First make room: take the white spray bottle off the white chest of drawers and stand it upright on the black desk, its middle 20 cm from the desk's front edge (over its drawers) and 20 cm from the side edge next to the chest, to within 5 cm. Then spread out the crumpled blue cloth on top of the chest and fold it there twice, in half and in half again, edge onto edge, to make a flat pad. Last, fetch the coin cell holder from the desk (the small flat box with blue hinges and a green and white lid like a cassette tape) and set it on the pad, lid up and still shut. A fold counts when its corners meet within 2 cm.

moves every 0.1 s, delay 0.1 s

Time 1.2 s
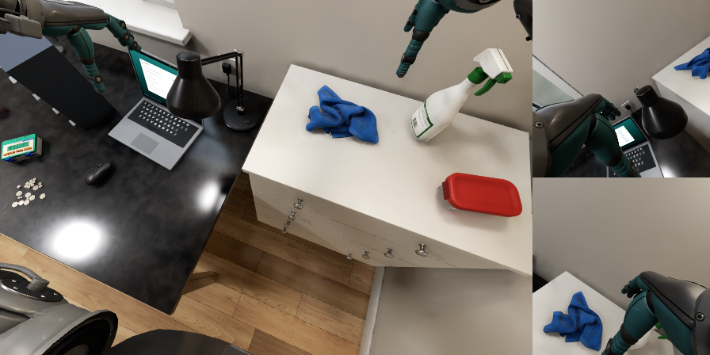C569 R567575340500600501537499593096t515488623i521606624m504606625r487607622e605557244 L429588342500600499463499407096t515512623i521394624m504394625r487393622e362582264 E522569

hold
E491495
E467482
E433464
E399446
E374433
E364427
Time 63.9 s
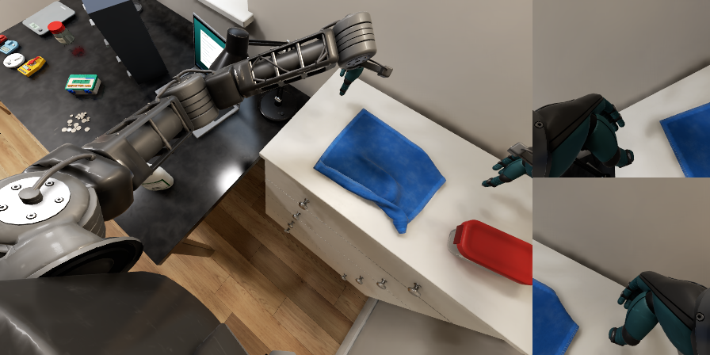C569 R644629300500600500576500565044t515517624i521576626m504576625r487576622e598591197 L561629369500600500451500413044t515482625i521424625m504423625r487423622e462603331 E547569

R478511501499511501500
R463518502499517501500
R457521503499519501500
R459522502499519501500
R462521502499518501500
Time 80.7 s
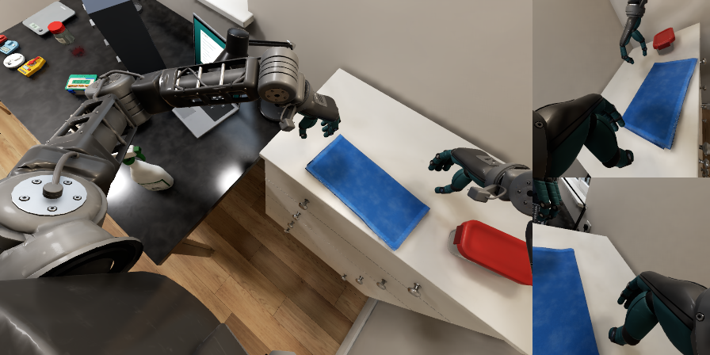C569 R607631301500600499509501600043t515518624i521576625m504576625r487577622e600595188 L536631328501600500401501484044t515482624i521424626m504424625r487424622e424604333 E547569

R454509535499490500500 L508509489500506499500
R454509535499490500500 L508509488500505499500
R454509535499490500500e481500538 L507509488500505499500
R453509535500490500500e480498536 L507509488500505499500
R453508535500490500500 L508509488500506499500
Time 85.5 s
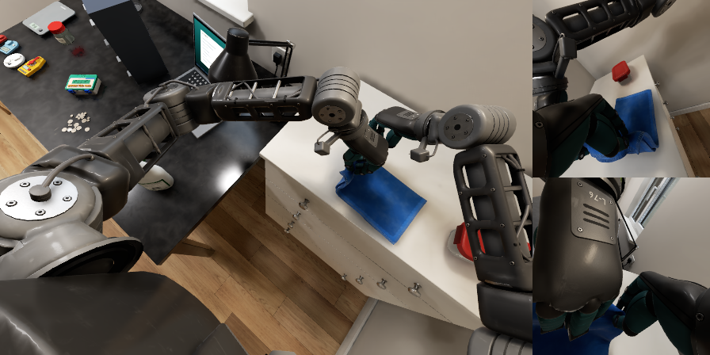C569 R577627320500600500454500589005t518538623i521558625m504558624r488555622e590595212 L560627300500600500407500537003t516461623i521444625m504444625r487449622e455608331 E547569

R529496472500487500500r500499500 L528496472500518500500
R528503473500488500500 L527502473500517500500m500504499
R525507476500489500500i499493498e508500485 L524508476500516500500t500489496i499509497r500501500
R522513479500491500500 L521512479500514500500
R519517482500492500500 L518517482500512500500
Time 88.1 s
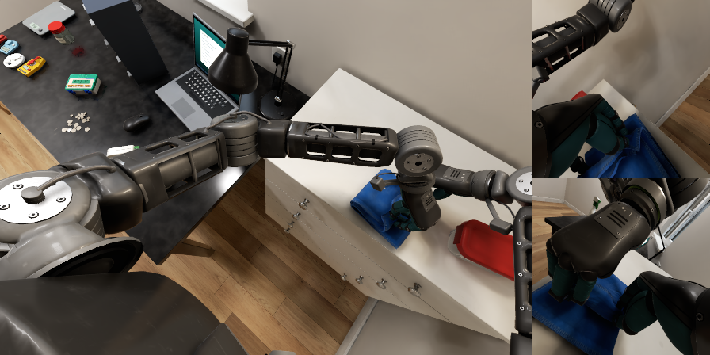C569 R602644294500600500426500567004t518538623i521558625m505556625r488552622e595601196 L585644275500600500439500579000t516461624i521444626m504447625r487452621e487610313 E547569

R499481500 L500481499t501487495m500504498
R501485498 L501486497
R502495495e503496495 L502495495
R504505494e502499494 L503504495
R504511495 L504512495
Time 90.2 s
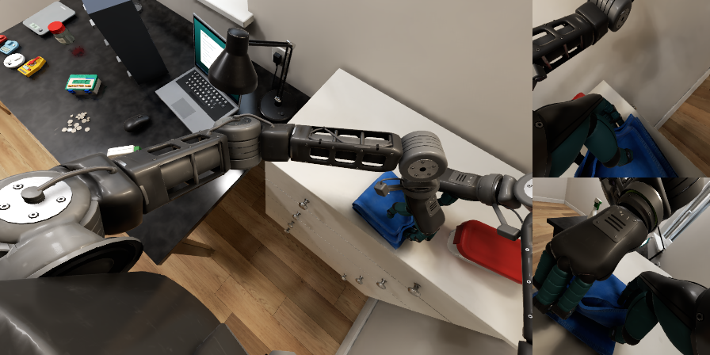C569 R604644291500600500426500567041t515519624i521575625m504575625r487575621e596601194 L587645272500600500439500579041t515481624i521425625m504425625r487426622e488610311 E547569

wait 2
Rt500501500
hold
R501493500 L499492501500499500500
R502479500500502500500 L498479503500498500500e499490508
R504468501501505500500 L496469508500496500500
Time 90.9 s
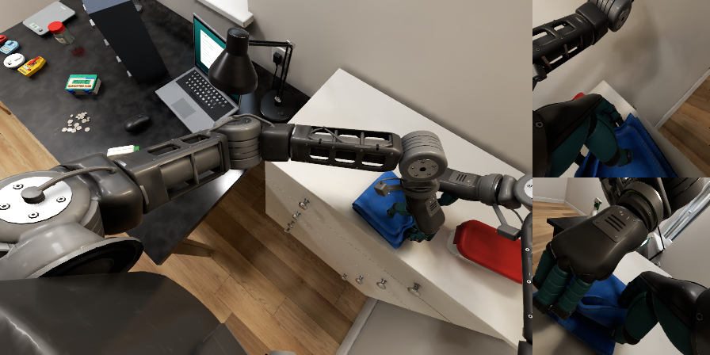C569 R604643291500600500426500567040t515520624i521574625m504575625r487575621e596600194 L587644272500600500439500579040t515481624i521425625m504425625r487425622e488610312 E547569

R507468502501508500500 L493469513500493500500
R509474502500511500500t500499500 L489475519500490500500t500501500r500499500
R511479502499514500500 L485481524500487500500
R514482503500516500500i500501500 L483484528500485500500
R515484503500518500500 L482486529499484500500
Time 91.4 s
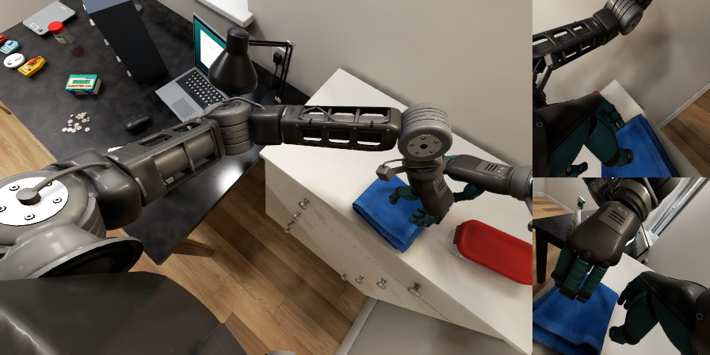C569 R608628292500600500440500580040t515519624i521575625m504575625r487575621e599595191 L582630281500600500426500567041t515481624i521425625m504425625r487425622e481606321 E547569

R515485502500518500500t500499500m500501500r500501500 L482486530499484500500i500499500m500499500
R515484503500518500500e505490493 L482486531500484500500
R515484503500518500500 L482486531500484500500t500501500r500499500
R515485503500519500500 L481487530500483501500
R515485502500519500500 L481487530500483501500
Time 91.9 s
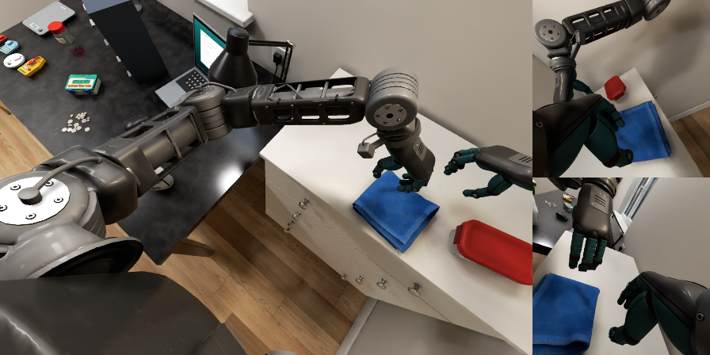C569 R615621294500600500465500594042t515518624i521575625m504576625r487576621e601591189 L573623295501600500411501546042t515481624i521425625m504424625r487424622e470605327 E547569

R515485502500518500500 L482487530500484500500
R515484503500518500500t500499500i500501500m500501500r500501500 L482486531500484500500i500499500m500499500
R515484503500518499500 L482486531500484500500
R512488502500514499500 L486489524500487500500e483492508
R506494501500507500500 L492495512
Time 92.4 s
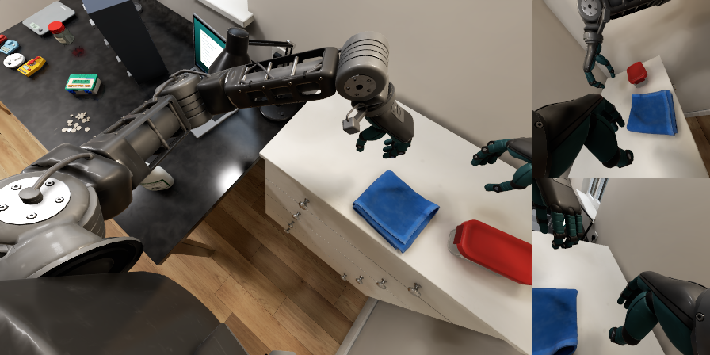C569 R624612295500600500500500600044t515518624i521576625m504576625r487577621e602587187 L563615312501600500401501516044t515482624i521424625m504424625r487424622e457602333 E547569

R502499500500502500500
R500500500
hold
R497504498500504500500t500498500i500502500m500501500r500502500 L491504506500497500500
R493511495500512500500 L473510515500492500500
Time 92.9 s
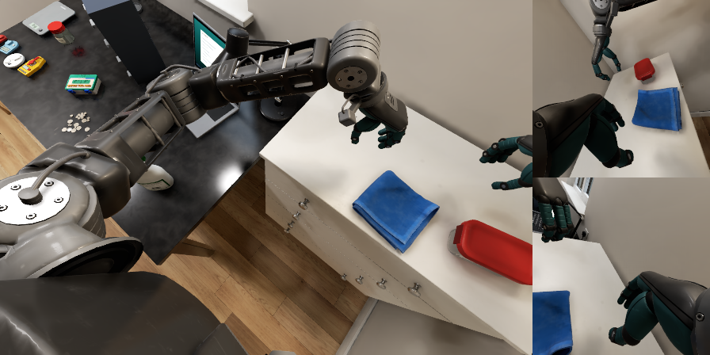C569 R625612295500600500504500600044t515517624i521576625m504577625r487577621e602587187 L562615314500600500401500513044t515482624i521424625m504423625r487424622e455601334 E547569

R489518491500517500500t500497500i500503500m500503500r500503500 L457515523500487500500
R487520490500519500500 L452516525500486500500
R489518490500520500500t500497500i500503500m500503500r500503500 L453516525500486500500
R489517491500520500500r500502500e501503488 L454516525500487501500
R489519491499520500500t500497500i500503500m500503500r500503500e500504490 L454516526500486501500
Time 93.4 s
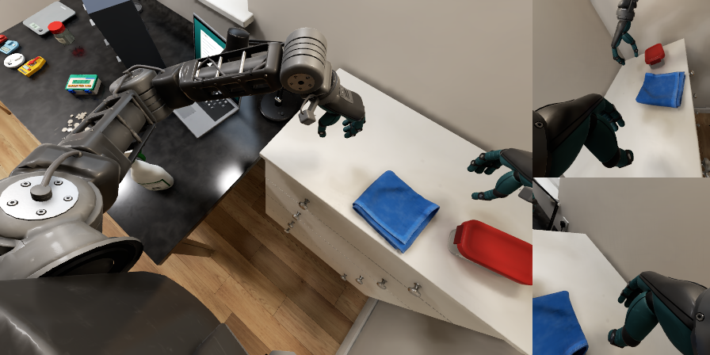C569 R619620291500600501535499594052t515514624i521580625m504580625r487581621e603591179 L541622325501600500400501490044t515482624i521424625m504423625r487424622e428601335 E547569

R488518491499520500500 L454516526500486500500
R488518491500520500500t501497500i500503500m500503500r500503500 L463513520500489500500
R488519490500519500500 L481506510
R490518491500519500500t500497500i500503500m500503500r500503500 L496501502
R491517492499518500500r500502500
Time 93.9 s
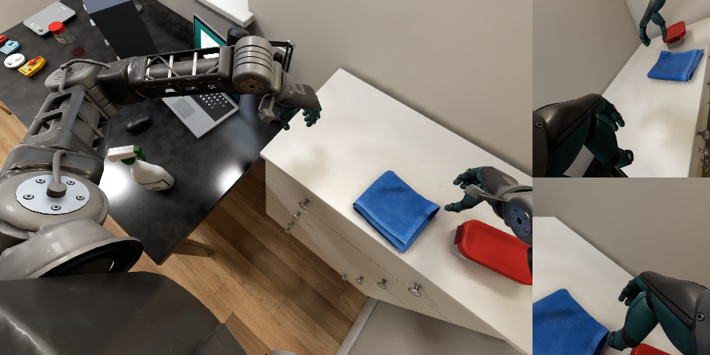C569 R613630286500600500564500577059t515510624i521584625m504584625r487585621e602595176 L524628334500600500404500474044t515482624i521424625m504423625r487424622e411596332 E547569

R491517493499515500500t500498500m500502500
R492518494500512500500
R496517495500508500500
R497517497500505500500
R498516499499503500500
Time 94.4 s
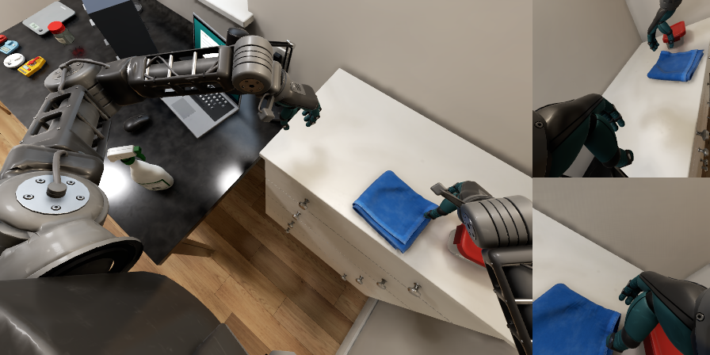C569 R610638283500600500579500561063t515508624i521586625m504586625r487586621e600599177 L524628334500600500404500474044t515482624i521424625m504423625r487424622e411596332 E547569

R499515500
R500515500500500500500
R500516500e499502498
R500513500
hold
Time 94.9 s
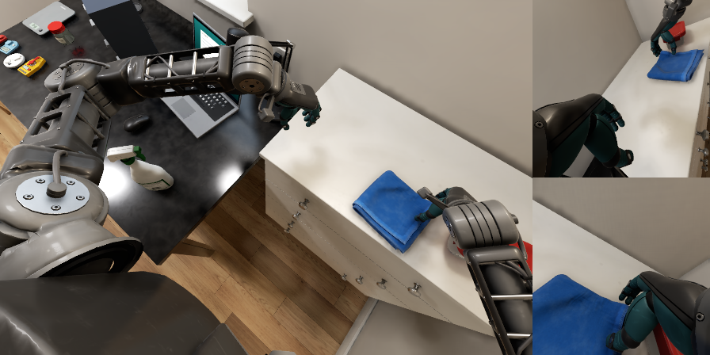C569 R609646283500600500581500559063t515508624i521586625m504586625r487586621e599602177 L524628334500600500403500474044t515482624i521424625m504423625r487424622e411596332 E547569

hold
hold
Rt500505500i500495500m500495500r500495500
hold
Rt500502500i500499500m500500501r500494500
Rt500507500i500497500m500499500r500495500
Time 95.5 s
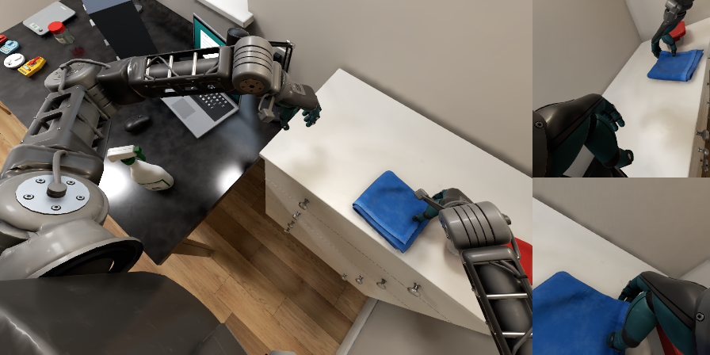C569 R610647283500600500581500559057t515511624i521582625m504583625r487583621e599602177 L524628334500600500403500474044t515482624i521424625m504423625r487424622e411596332 E547569

Rt500513499i499494499m500497499
Rt501515498i499492499m500495499
Rt501513498i500492499m500494499r500496500
Rt501509499i500493500m500494500r500495500
Rt500507499i500494500m500494500r500494500
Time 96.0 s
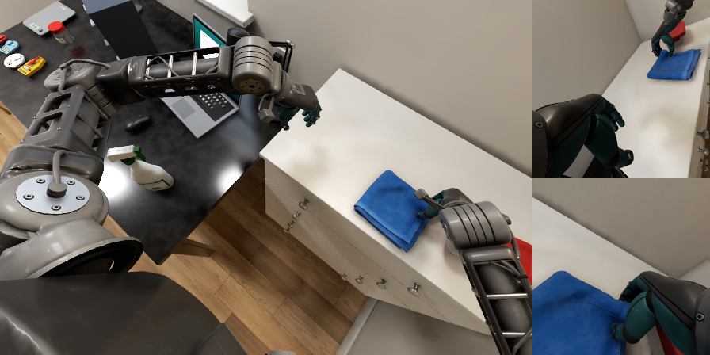C569 R610647283500600500581500559032t516527622i521573624m504577624r487576621e599602177 L524628334500600500403500474044t515482624i521424625m504423625r487424622e411596332 E547569

Rt500506499i500494500m500495500r500494500
Rt500506499i500495499m500495499r500495500
Rt500505499i500495499m500495499r500495500
Rt500504500m500496500r500496500
Rt500503500i500497500r500497500
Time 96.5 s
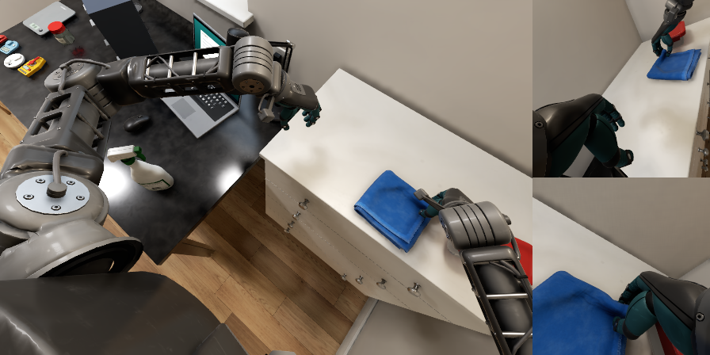C569 R610647283500600500581500559017t516535621i521565624m504569624r487568621e599602177 L524628334500600500403500474044t515482624i521424625m504423625r487424622e411596332 E547569

Rt500503499i500497500m500497500r500497500
Rt500504499i500497500m500497500r500497500
R500499500i500497500m500497500r500497500
R498492501t500503500i500497500m500497500
R497485503t500503500i500497500r500498500
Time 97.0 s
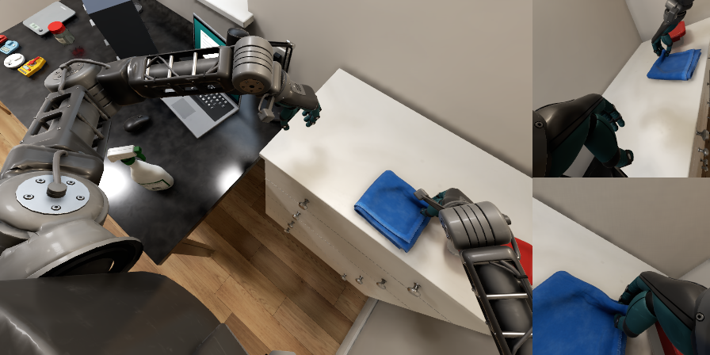C569 R610647283500600500581500559007t516540621i521560624m504565624r487563621e599602177 L524628334500600500403500474044t515482624i521424625m504423625r487424622e411596332 E547569

R496481505m500498500r500498500
R497480505t500504499i500496499m500497500r500497500
R496480504t500505499
R497481504i500495499r500498500
R498488503m500498500r500498500
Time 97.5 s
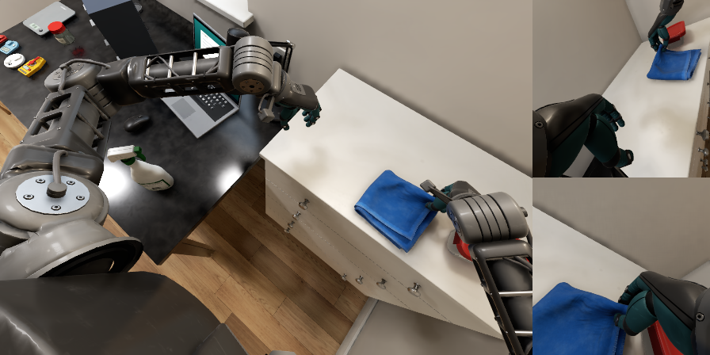C569 R607637285500600500581500559004t517541622i521559624m504561624r487559621e600599180 L524628334500600500403500474044t515482624i521424625m504423625r487424622e411596332 E547569

Rt500506498i500494498m500497499r500498500
Rr500498500
hold
R500500500
Rm500498500
R495490508500498500500 L496501499500504500500
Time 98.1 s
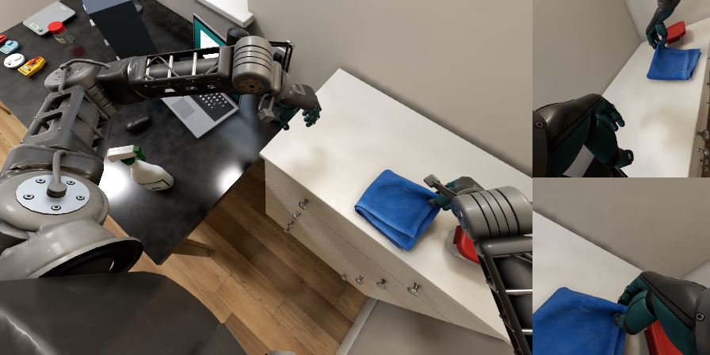C569 R607635285500600500581500559003t517541622i521559624m504559624r487556621e600598180 L524628334500600500403500474044t515482624i521424625m504423625r487424622e411596332 E547569

R489476521500494500500 L490502497500510500500
R482466532500491500500t500507498i499494498 L485503496500514500500
R479467536500491500500e497484535 L483503495500516500500
R475473537500490500500r500499500 L487502495500512500500
R472479538500490500500i500493498m500498499
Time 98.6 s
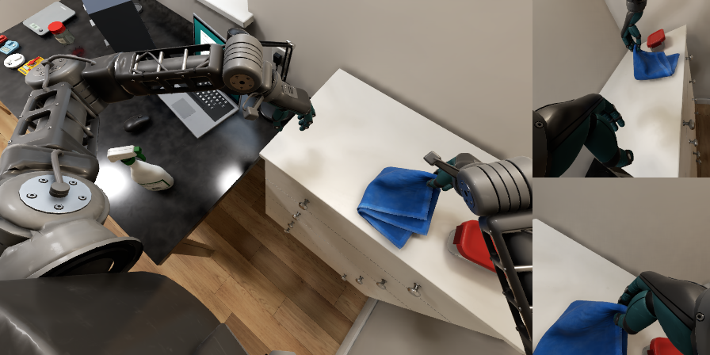C569 R601624296500600500574500567002t517541622i521559624m504559624r487556621e599594191 L519629333500600500400500491044t515482624i521424625m504423625r487424622e405591331 E547569

R469487539500490500500 L499500500
R468495540501491500500 L500501500499500500500
R468505539501492500500t500507497
R467513538501492500500e481500532
R469519535500493500500
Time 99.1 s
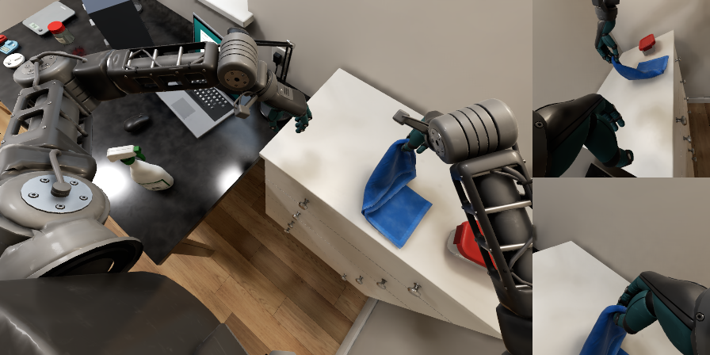C569 R584619318500600500561500579002t517541622i521559625m504558624r487555621e590591213 L517629332500600499400500496044t515482624i521424625m504423625r487424622e403590331 E547569

R472523532500494500500i500493498
R476527528500494500500
R479531524501495500500
R482533520501496500500
R484532517501496500500
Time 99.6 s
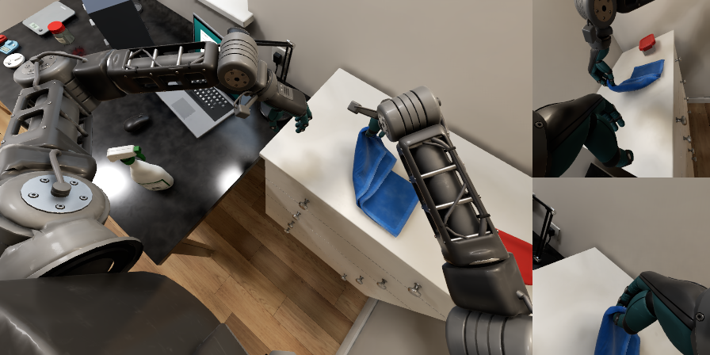C569 R572631332500600500553500585002t517541622i521558625m504558624r487555621e581594223 L517629332500600500400500496044t515482624i521424625m504423625r487424622e403590331 E547569

R488528514
R493525510
R496517506
hold
hold
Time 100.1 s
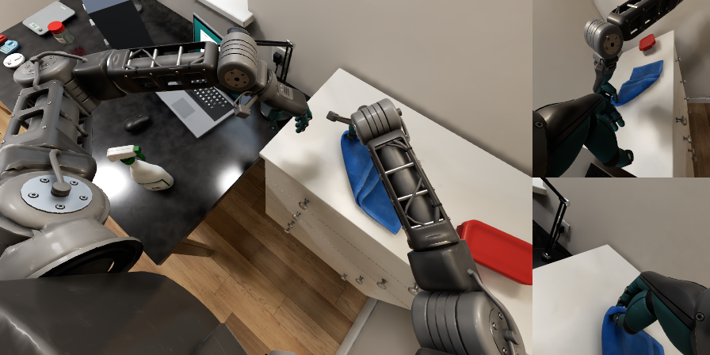C569 R566645338500600500550500587002t517541622i521558625m504558624r487555621e574599228 L517629332500600499400500496044t515482624i521424625m504423625r487424622e403590331 E547569

R500500500
hold
R500500500t499506498i499495498m500499500r500501500
Rt498496501i500502500m500505501r500508501
Rt498484502i500512501m500513501r500512500
Rt498479502i500515501m500515501r500516500
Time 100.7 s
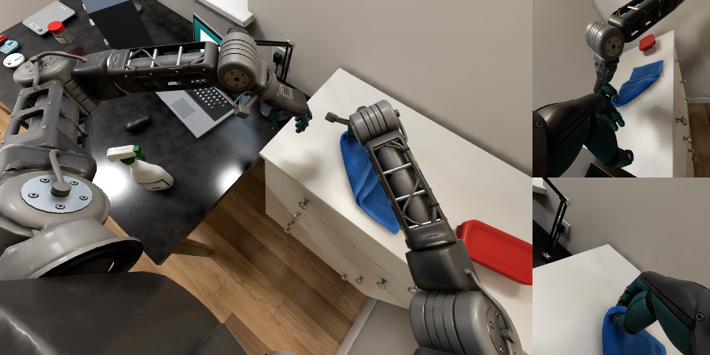C569 R566645338500600500550500587013t516536623i521563625m504564625r487562622e574599227 L517629332500600499400500496044t515482624i521424625m504423625r487424622e403590331 E547569

Ri500512500r500513500
hold
hold
hold
hold
hold
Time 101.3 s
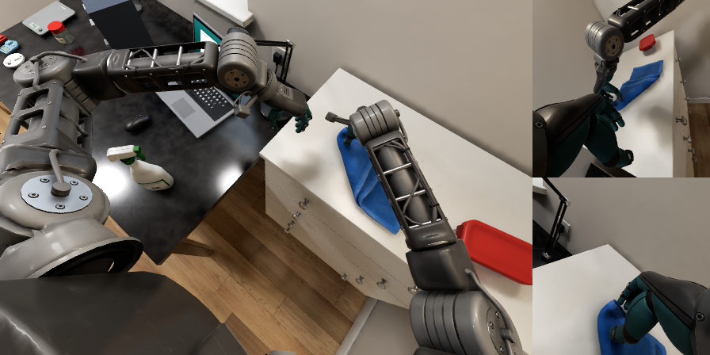C569 R566645338500600500550500587040t515519624i521574625m504574626r487575622e574599227 L517629332500600499400500496044t515482624i521424625m504423625r487424622e403590331 E547569

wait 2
R503486498e506491499
R508473497
R517469494500501500500
R524476490499502500500
R532483485499503500500
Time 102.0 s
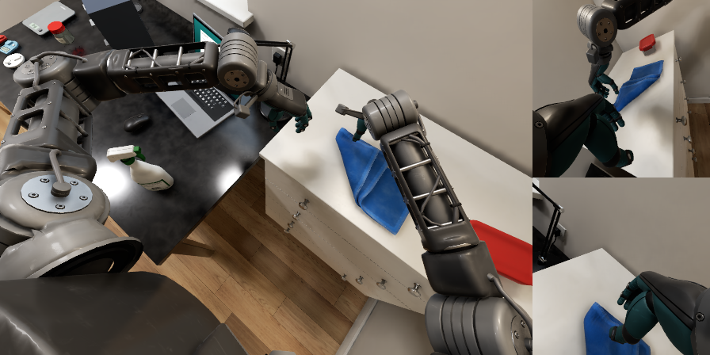C569 R571636337500600500551500586040t515519624i521574625m504574626r487575622e577595226 L517629332500600499400500496044t515482624i521424625m504423625r487424622e403590330 E547569

R539488483500504500500t500499500i500501500m500501500
R544491481500504500500
R545493480500504500500r500501500e519495479
R546493480500504500500e518494479
R546493480500505500500t500499500m500501500e516494479
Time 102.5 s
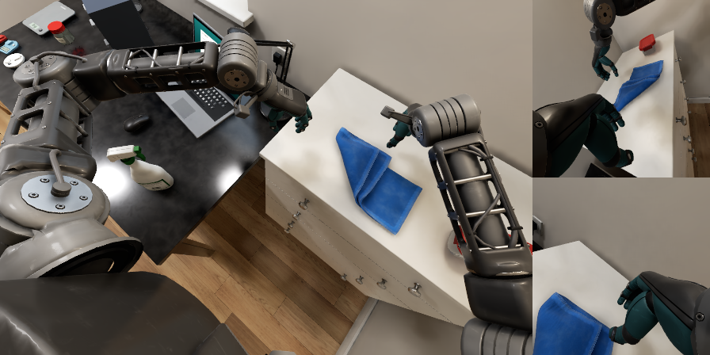C569 R592630327500600500556500583042t515519624i521575625m504575626r487576622e586593218 L517629332500600499400500496044t515482624i521424625m504423625r487424622e403590330 E547569

R546493480500505500500
R546493480500504500500i500501500r500501500
R546493479500504500500
R543494481500504500500
R528496488500503500500
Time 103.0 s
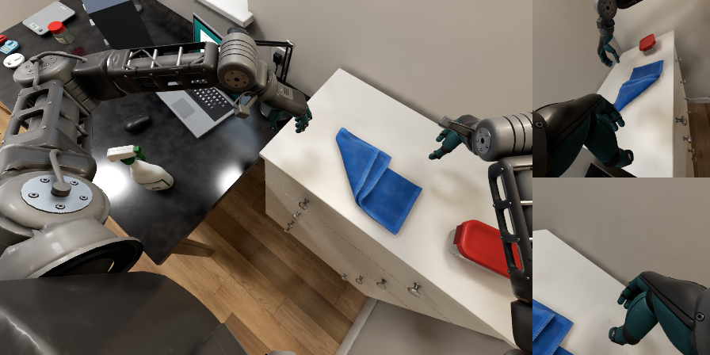C569 R617626316500600500563500578043t515518624i521576625m504576626r487577622e594590207 L517629332500600499400500496044t515482624i521424625m504423625r487424622e403590331 E547569

R510498496
hold
hold
R491504488500498499500 L523503498t500499500
R482507477501495499500i500499500m500499500r500499500 L546507496500499501500t501495500i500502500m500501500r500502500
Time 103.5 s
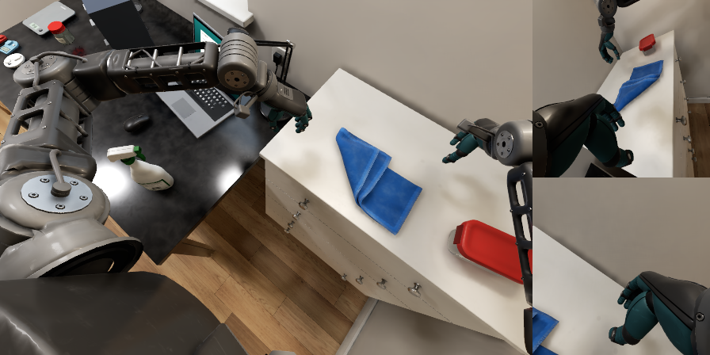C569 R620626315500600500564500577043t515518624i521576625m504576626r487577622e595590206 L517629332500600500400500496044t515482624i521424625m504423625r487424622e403590330 E547569

R479510470501494499500e512510464 L560509492500498501500t500499500m500502500e565536509
R479508470501494500500 L559508493t500496500i500502500r500502500
R477509471501494500500 L558508495501498501500t500501500i500502500m500502500
R477509471501494500500t500501500 L558509495t500496499m500501500r500502500
R478509471501494499500 L559509494500498500500t500500501i500502500m500502500
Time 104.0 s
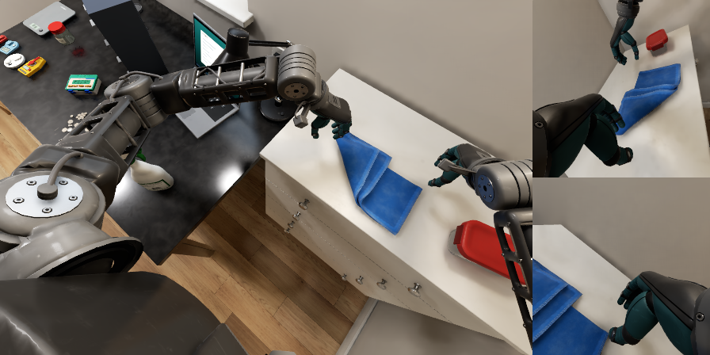C569 R608630300502600503555497583042t515518624i521575625m504575626r487576622e600595190 L546634329498600500400498493038t515479624i521427625m504426625r487426622e432605333 E547569

R478509472501494499500t500502500m500499500r500499500 L558508494500498500500t500496500i500501500m500501500r500502500
R478509472502494500500t500501500i500499500 L557508494t500500501i500502500m500502500
R478509471501495500500i500500501 L557509494500499500500t500496499r500502500
R478511471501495500500i500499500e501501469 L556511495500498500500t500501500m500502501r500501500
R478516472501495500500 L553514494t500501500
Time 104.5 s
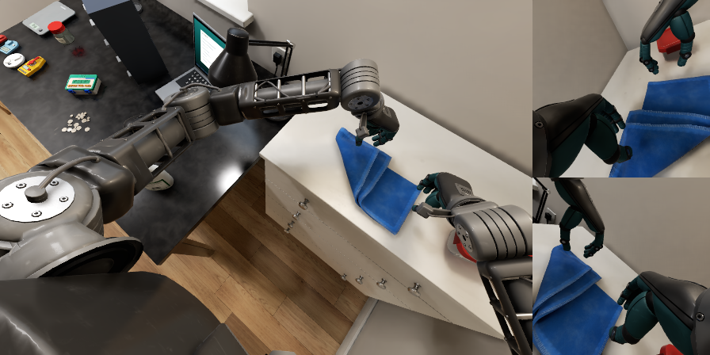C569 R596635284503600506546494589040t515519624i521575626m504574626r487575622e601599170 L579639326497600499401497490032t515475624i521429625m504428625r487429622e468608327 E547569

R481525475 L543522493501499500500m500501500
R483533479500499500500 L532529493
R489529487 L517527496
R494520495 L507520499
R499514499 L502514501
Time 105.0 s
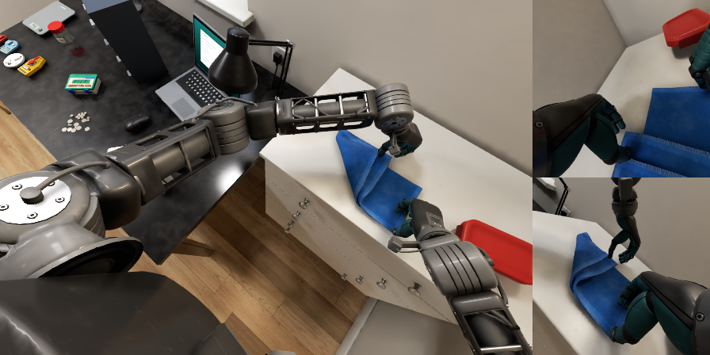C569 R589648275503600507544493590040t515519624i521574625m504574626r487575622e599603161 L593650323496600499401496489033t515477624i521429625m504429625r487429622e481609319 E547569

R500512500 L501512501
R501507500
R500504500
Rm500501500 Lt500499500
Lt500498500
Rt500505500i500496500m500496500r500495500 Lt500494500i500504501m500504500r500504500
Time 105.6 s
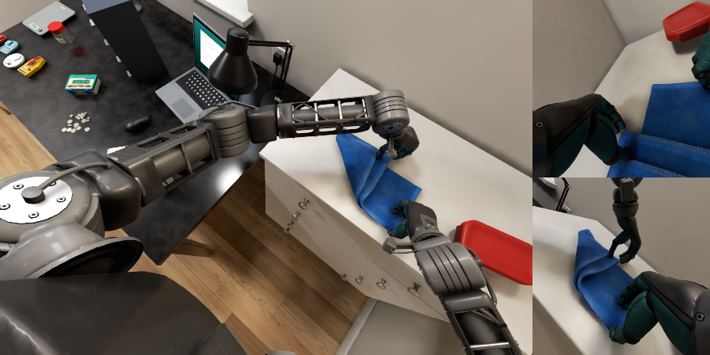C569 R589651276503600507544492590039t515519624i521574625m504574625r487575622e598604161 L594653323497600500401497489034t515478625i521429625m504429625r487429622e481610318 E547569

Rt501505499i500498500m500499500r500494500 Lt500495500
Rt501510498i500495499m500497499r500494500 Lt500498500i500501500m500501500r500504500
Rt501514497i500492499m500496499r500496500 L498504499t501492499i500504499m500502500r500506500
Lt501487497i500506498m500504499
Rt500508498i500494499m500497500r500498500 Lt502484496i500508498m500505499
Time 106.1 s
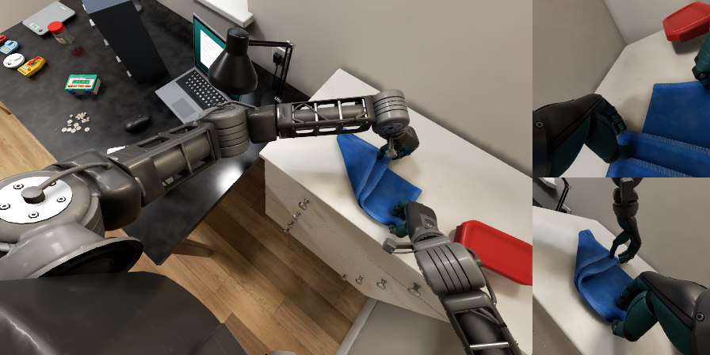C569 R589651276503600507544492590019t516534622i521567625m504569624r487567622e598604161 L593653323497600500401497489020t515470624i521435625m504434625r487437622e481610318 E547569

Rt500505499i500495499m500496500r500497500 Lt501488497r500502500
Rr500497500 Lt501493498i500504499m500503499r500502500
Rt500503500i500496499m500497500r500497500 Li500503500r500502500
Ri500496499m500497500r500497500 Lt500497499m500502500r500502500
R500501498t500503499i500496499 L499500500t500497499i500503499m500502500
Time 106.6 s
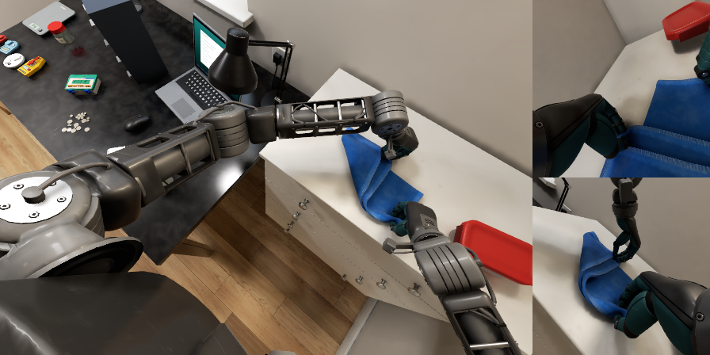C569 R589651276503600507544492590011t516538621i521563624m504565624r487563622e598604161 L593653323497600500401497489005t516459621i521441624m504439624r487440622e481610318 E547569

R500494499t500503499i500495499m500498500r500498500 L496494499t500496499i500503499m500502500r500502500
R501487501t500504499m500498500 L494486499i500504499
R502481503m500498500r500499500 L494480499m500502500e495492509
R503479503i499496499m500498500r500499500 L494478500t500496499r500501500
R503478503t500504499m500498500r500499500e505489503 L494479500t500495499r500501500
